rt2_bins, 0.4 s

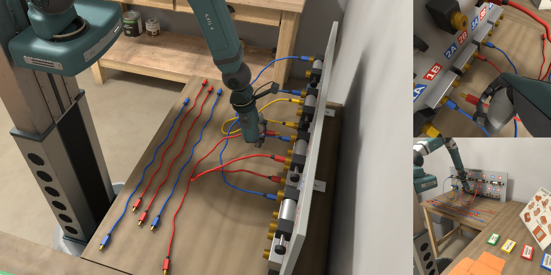R 627 50 109, 35 60 -72, 2 -77 -63, 0, tips 18 34 107, 19 51 108, 6 45 63. Base. Camera 694 -741 874, -21 67 -71, 95 30 0

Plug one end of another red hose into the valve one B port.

0 145 124 92 133 134 110 255 128 128 127 128 128 127 128 128 128 128 128 128
